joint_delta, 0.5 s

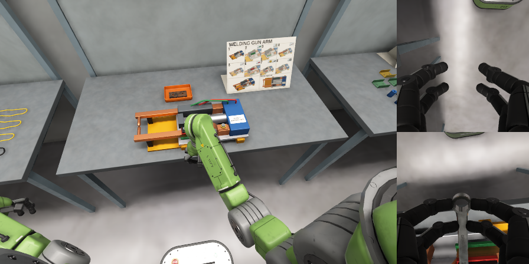R joints -19 -3 32 81 126 137 63, 477 -72 99, 6 -2 -100, 11 99 -1, 18, tips 19 -18 130, 18 16 130, -18 12 130, -18 -14 131. L joints 56 -16 66 63 60 -148 4, 303 532 165, 0 0 -100, -100 -1 0, 45, tips 19 31 146, 18 -31 146, -18 -31 147, -18 31 146. Torso joints 822. Base. Head -9 54. Camera 104 -10 826, 57 -9 -81, -15 -99 0

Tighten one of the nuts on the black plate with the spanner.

R449565456473493499693485t499517489i501474479m501478484r501524484 L500502499499500501500501i500499500m500499500r500500500 B500500500
